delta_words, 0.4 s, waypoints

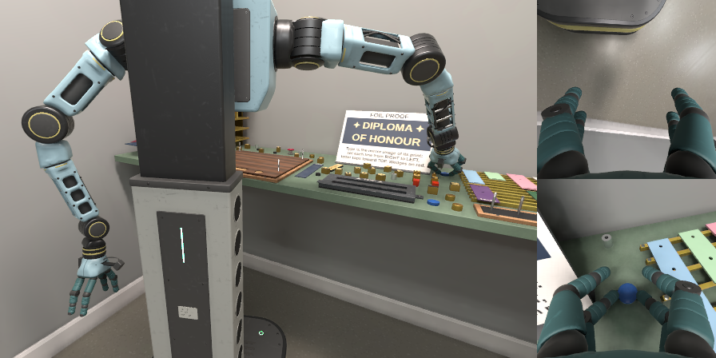R 664 246 997, 52 64 56, 73 0 -68, 40, tips 19 -28 131, 19 28 131, -19 22 130, -19 -19 131. L -512 594 697, -3 98 -18, -14 -19 -97, 112, tips 19 66 131, 19 -66 131, -19 -66 131, -19 66 131. Base. Camera 1074, 0 29 96, 100 -2 0

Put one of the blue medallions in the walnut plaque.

R left 1 up 18 near 4 close 1t500500500i500501500m500493498r500508498 L right 0 tipaway 0 B500500500
